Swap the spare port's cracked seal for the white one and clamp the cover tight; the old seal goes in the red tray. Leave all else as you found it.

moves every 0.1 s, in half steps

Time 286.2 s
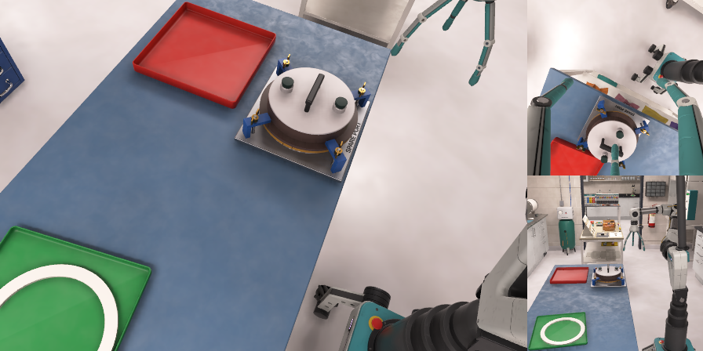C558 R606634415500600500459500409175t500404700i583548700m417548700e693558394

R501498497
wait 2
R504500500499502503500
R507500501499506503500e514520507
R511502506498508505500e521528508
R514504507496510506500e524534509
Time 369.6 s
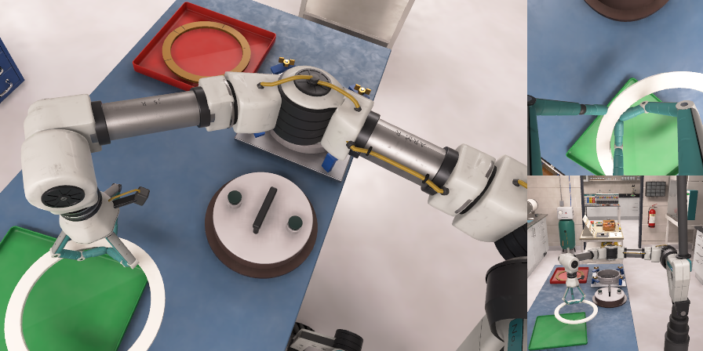C558 R450680317500600502497502400015t500481664i505510663m493511663e530613356

R631480601494382501500
R629480602494382501500
R629480602495382502500
R629482602495384504500
R629482602496384506500
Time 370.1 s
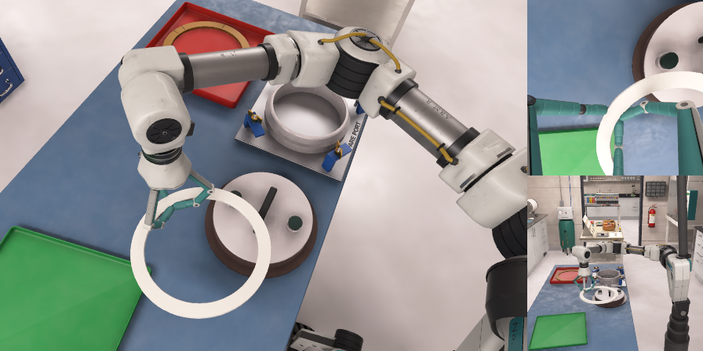C558 R475677337497600497569500428015t500481664i505510663m493511663e554615381

R629482602498384505500
R629482602498384505500
R629482602499382507500
R626482601499382507500
R626480601500382509500
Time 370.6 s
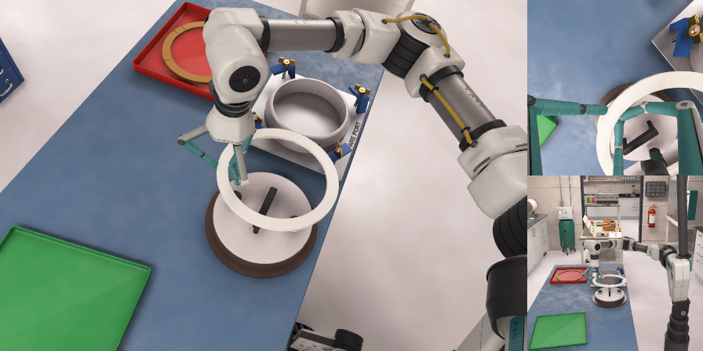C558 R499674358495600493600504498015t500481664i505510663m493511663e584616396

R626480601500384511500
R627482603500384511500
R627482603501384513500
R626482601501386513500
R616490593501394513500
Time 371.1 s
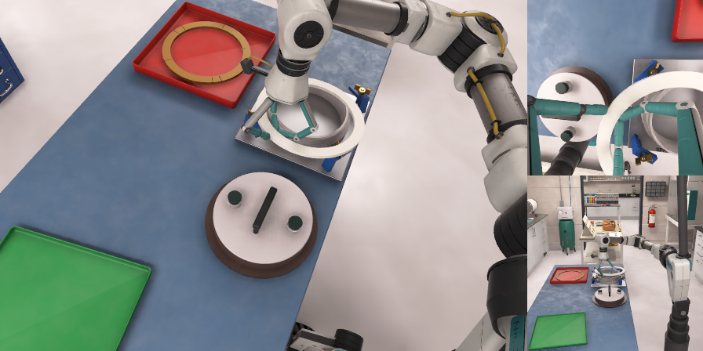C558 R523671378494599489572512568015t500481664i505510663m493511663e614616400

R601500578501408513500
R568516553501436508500
R536526527
R513522509502486499500
hold
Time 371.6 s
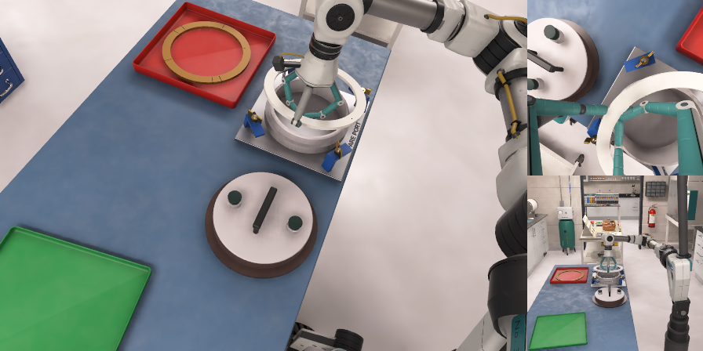C558 R536674389493599486537515592015t500481664i505510663m493511663e629616399

R501504497504500498500
hold
hold
hold
hold
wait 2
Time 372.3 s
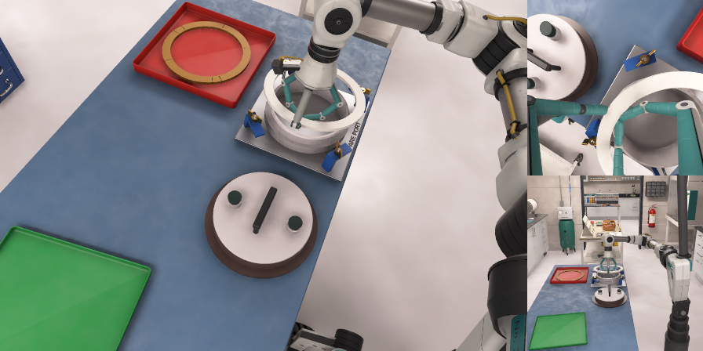C558 R537675389494599487537514592015t500481664i505510663m493511663e629616399

R498494496
hold
hold
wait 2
R503516497
R502536495502498499500
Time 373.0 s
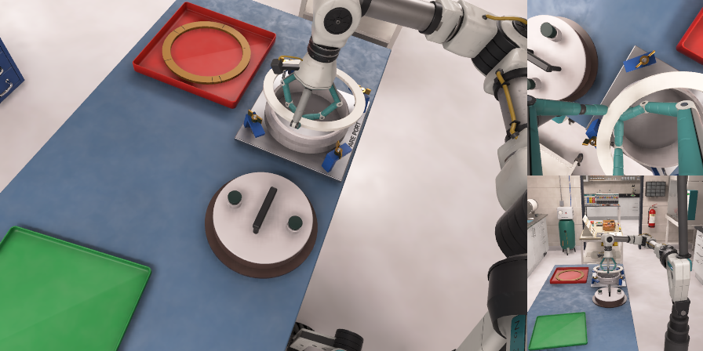C558 R536675389494599487537514592015t500481664i505510663m493511663e629616399

R502552495
R502554495
R500542491
R500528489
R497516488503500501500
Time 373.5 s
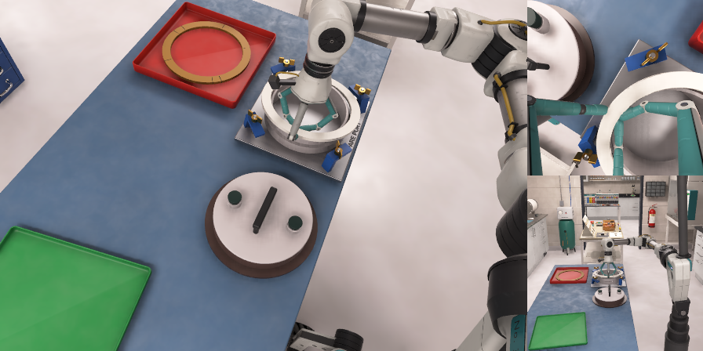C558 R536684388494599487536514592015t500481664i505510663m493511663e630617399

R496510486
R497508488
R497508488504500498500
R498506490
R498504490
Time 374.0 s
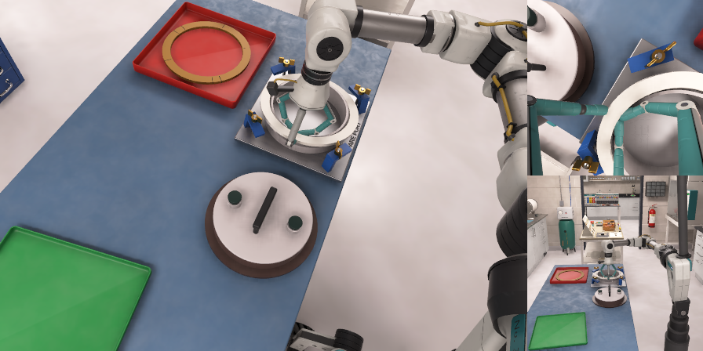C558 R536687387494599489537513592016t500482664i505511663m494511663e629618399

R499502492
hold
hold
R499502492t500517492i489489492m511489492
R500504491t500511495i496493495m505493495
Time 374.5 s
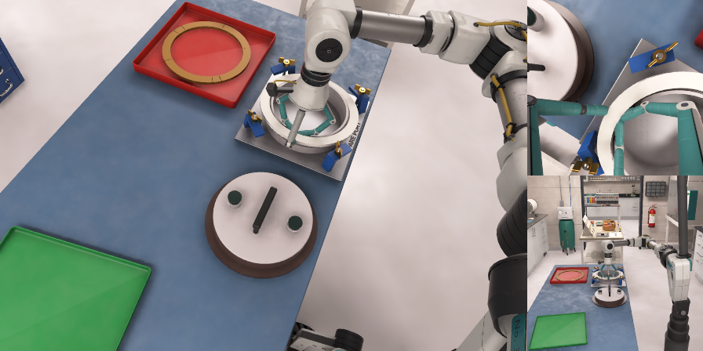C558 R536687387495599489537512592016t500483664i505512663m493512663e628618399

R499504494t500498501i508500501m493500501
R501504497t500489504i517505504m482502504
R502502499t500487504i519505505m480502505
R503498501t500490503i519505506m482504506
R505490502501500497500t500497501i516502505m485502506
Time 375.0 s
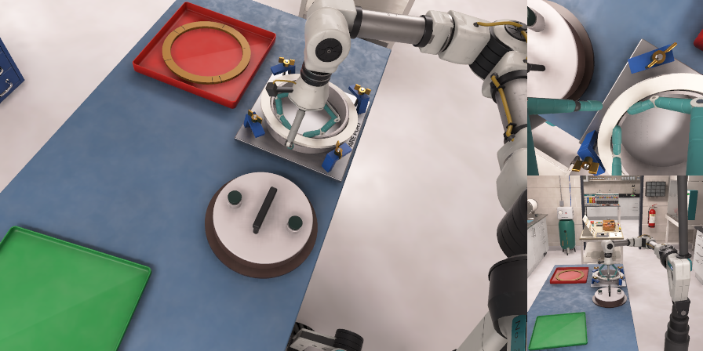C558 R536686387495599489536512592044t500470668i522517665m477515665e628618399

R505478502i514499505m487500505
R503454503506500495500i510499503m490500504e490488502
R503428503513500494500t500501499i504499501
R502406499516500493500i495499499m505500499
R502404499516500493500i492499499m508500498
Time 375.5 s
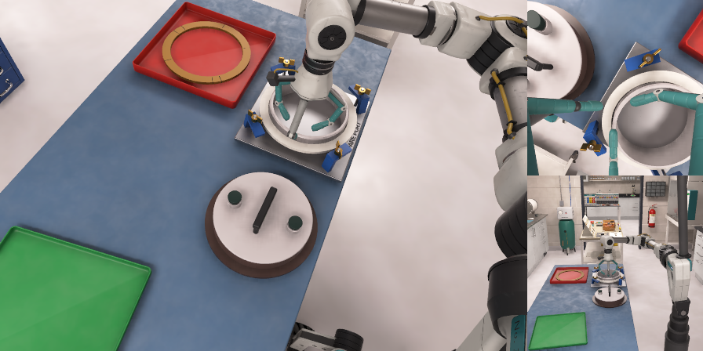C558 R536676388498600496537505593052t500471667i531515669m469516669e626616399

R501428497513500494500m507499498
Ri496500499
hold
Rm501500500
R501496497
hold
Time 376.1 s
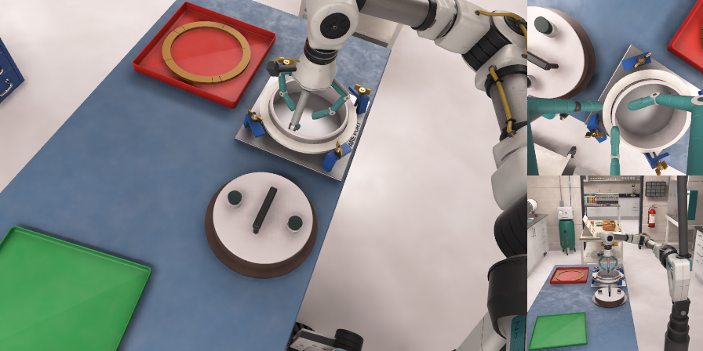C558 R537669388500600500537500593046t500471667i525515668m475515668e623614400

Rt500499501
Rt500491510i507503509m493504509
Rt500470525i524513525m476514525
Rt500449529i544525530m456525530
Rt500452519i546527519m454527519
Rt500473507
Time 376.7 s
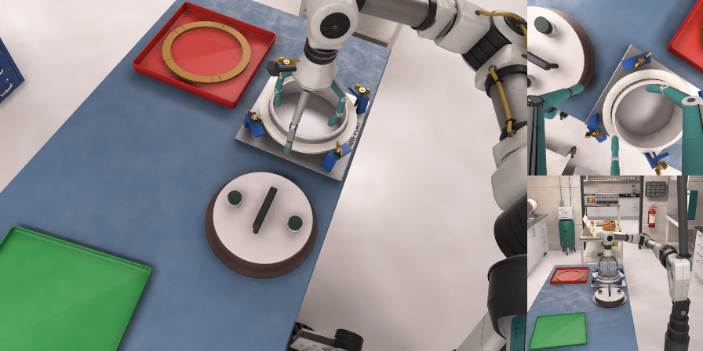C558 R537669388500600500537500593152t500417700i572541700m428541700e623614400

Rt500486500i512507500m488507500
hold
hold
R496496482500514500500t500502500i497498500m502498500
R490496463500530500500t500509500i492495500m507495500
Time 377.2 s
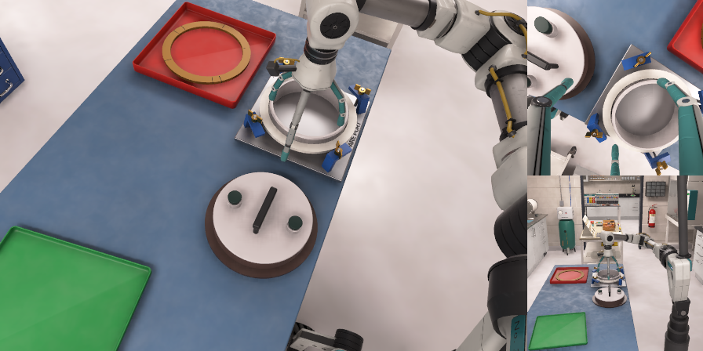C558 R536669388500600500538500593175t500404700i583548700m417548700e623614400

R482496440500550500500t500512500i490494500m510494500
R477496425500564500500t500511500i490494500m510495500
R473496416500576500500t500511500i490494500m510495500
R472496408500582500500t500511500i490495500m510495500e451496502
R470496404500586500500t500511500i490495500m509494500
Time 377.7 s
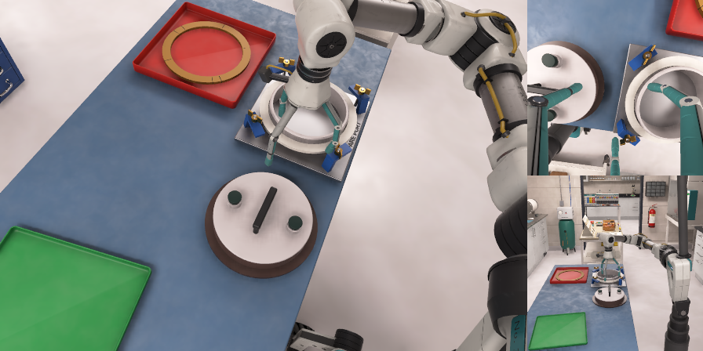C558 R533669377500600500568500573143t500422700i567538700m432539700e615615400

R469496402500586500500t500511500i490494500m509494500
R469496402500588500500t500511500i490494500m509494500
R469498402500588500500t500511500i490494500m510495500
R469496402500588500500t500511500i490494500m510495500
R469496402498586501500t500511500i490494500m510495500
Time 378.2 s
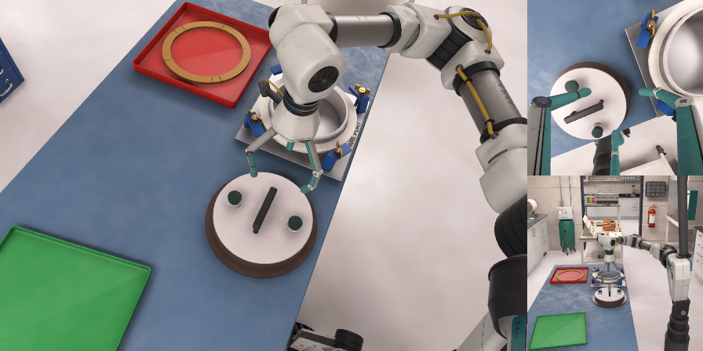C558 R526669356500600501598500518102t500443700i549528700m449529700e600614400

R470496408498582501500t500511500i490494500m510494500e429494488
R473498416498574501500t500512500i490494500m510494500
R480500430500562500500t500512500i490494500m510494500
R484504446500550500500t500512500i489494500m510494500
R490512463500534500500t500505500i491495500m511494500
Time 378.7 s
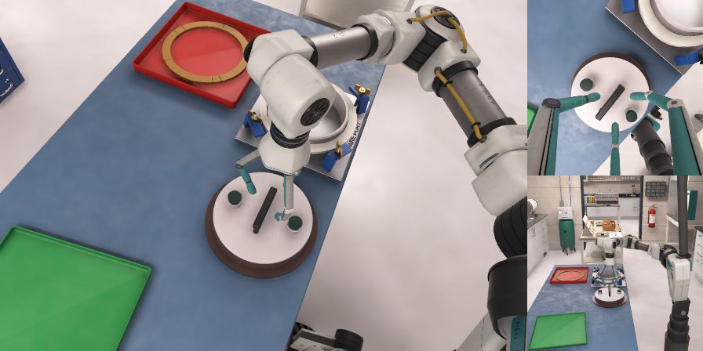C558 R521669341500600500596500470064t500462700i533519700m465520700e587613397

R495516478t500506500i495497500m505497500
R499514487i498499500m504497500
Rt500509498i491495498m509495498
Rt500501500i499500500m502499500
Rt500499500
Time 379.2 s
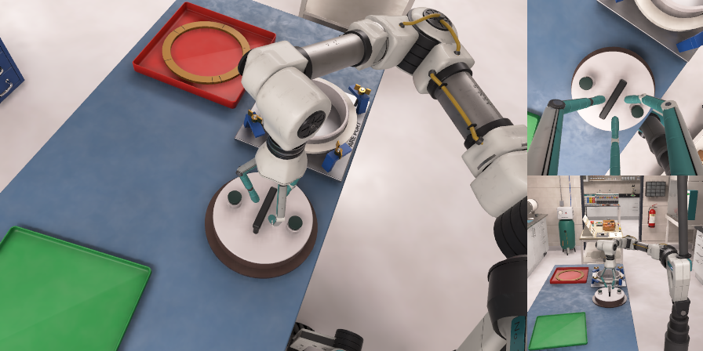C558 R520671339500600500593500463042t500471699i523513699m476514699e585614397

hold
hold
R501516497t500503500i497498500m503498500
R498532496500502500500t500509500i492495500m508495500
R498542496t500512500i489494500m511494500
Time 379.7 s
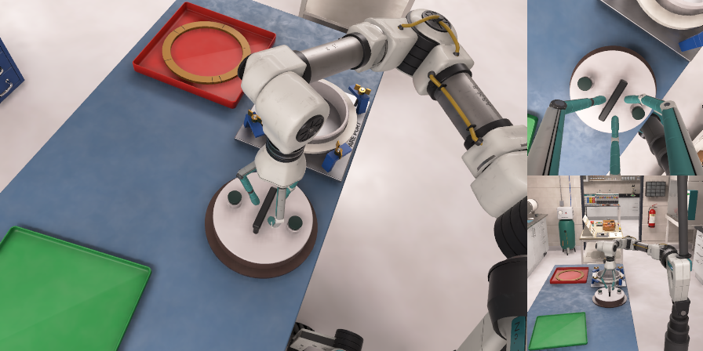C558 R520674338500600500593500462036t500475699i521512700m479512700e585615397

R497540497t500512500i489494500m511494500
R499526498t500501499i498499499m502499499
R501514497t500506497i492495496m508495496
R501504497t500516494i482489491m519489491
Rt500525491i471483486m530483486
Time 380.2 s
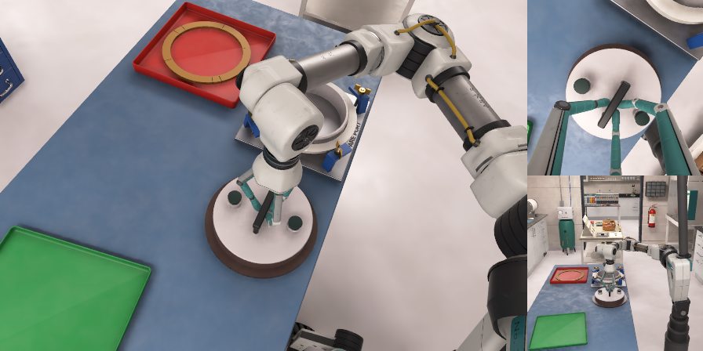C558 R519679339500600500592500462013t500482698i509507696m492507696e585617397

Rt500526490m523484488
R501496497t500528489i481483490m518483490
R501492497m517482490
R501484497t500526490i482482490
R501462497t500526491i483481490m517481490
R503434501
R509412520t500527490i483480490m516480490
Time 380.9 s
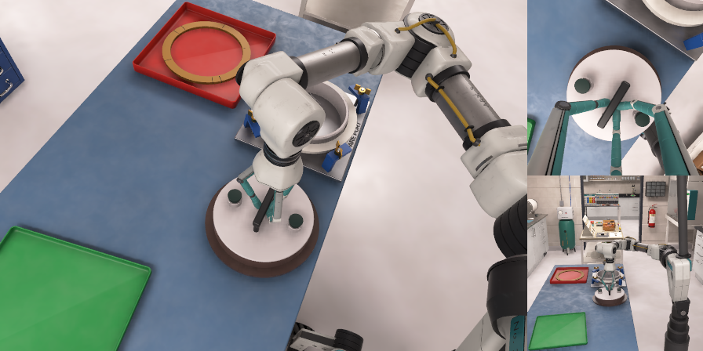C558 R519675339500600500592500462008t500483698i505505696m496505696e585616397

R520404544
R530398572
R538400590i485481490m515480490
R544404603
R547414610e591476512
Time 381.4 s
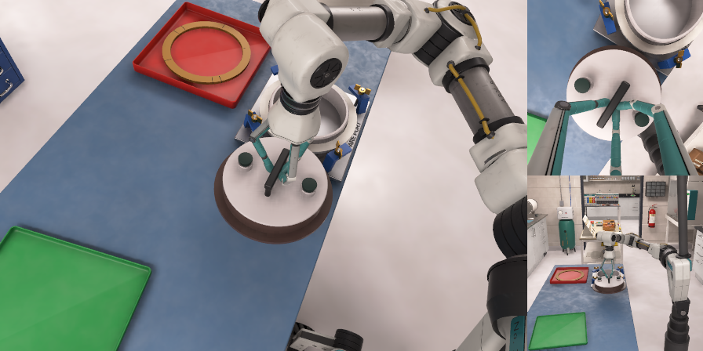C558 R524657352500600500592500462008t500482698i504505696m495505696e595610399

R549438618i486480490m514480490
R552462626
R554482629
R555492633i487480491m513480491
R555496633
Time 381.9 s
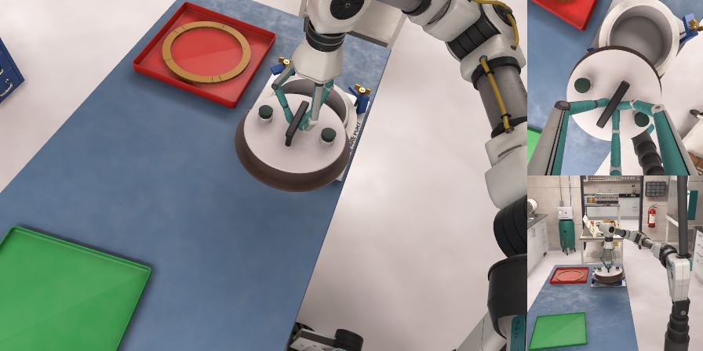C558 R534650377500600499592500462008t500482698i504505696m495504696e614609400

R555498633
R555498633i489480491m511480491
R555498631
R549502618
R542510599t500529488i490480492m510479492
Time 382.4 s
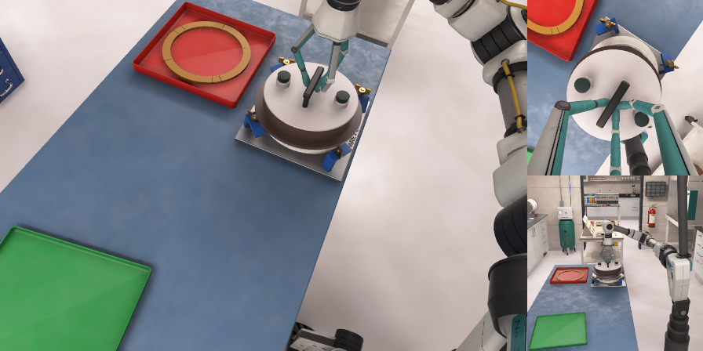C558 R544651403500600499592500462008t500482698i505504696m495504696e627611399

R529518564
R517522532
R507514510i491479492m509479492
hold
R501498497
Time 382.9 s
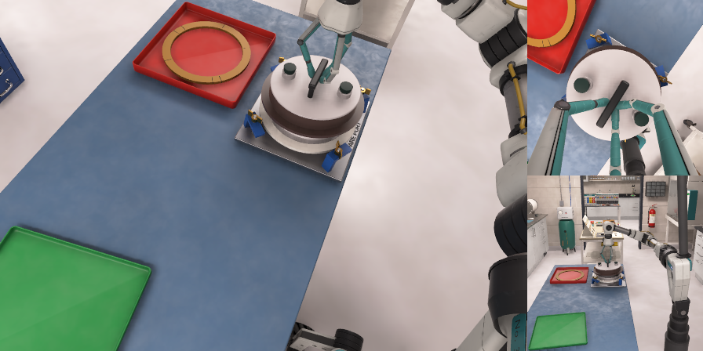C558 R548655412500600500592500462008t500481698i505503696m495503696e631612399

Rt500530488i492480493m507480493
hold
hold
R503510492503502503500
R506528489507502506500
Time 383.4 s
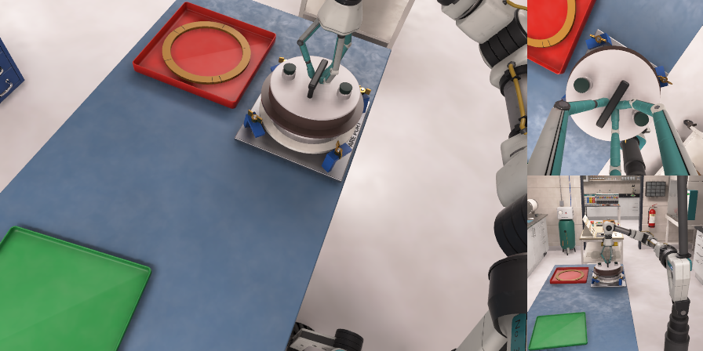C558 R548656412500600500592500462008t500481698i505503696m495503696e631612399

R508540488507500506500
R505542491506500504500
R502540495
R500536496
R502524495
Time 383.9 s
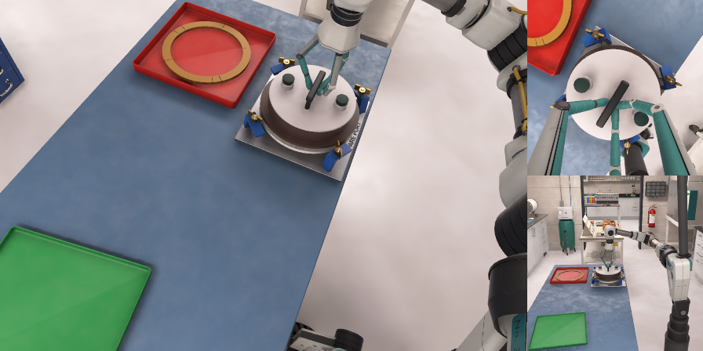C558 R548664411498600503592503461008t500481698i505503696m495503696e636613398

hold
hold
R501496497
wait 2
R499498498t500524491i494485495m506485495
Rt500508498i498495499m502495499
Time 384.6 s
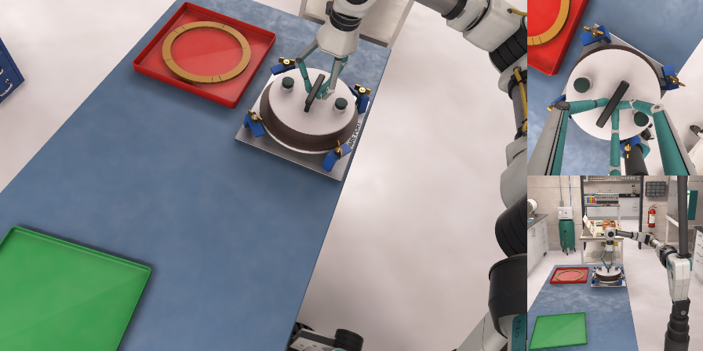C558 R548667411498600503592503461008t500481698i505503696m495503696e636613397

R497498499t500499500i501500500m499500500
Rt500499500i501500500m499500500
R499494498t500498500i502500500m498500500
R503486497t500498500i503500500m497500500
R503466497t500494500i508503501m492503501
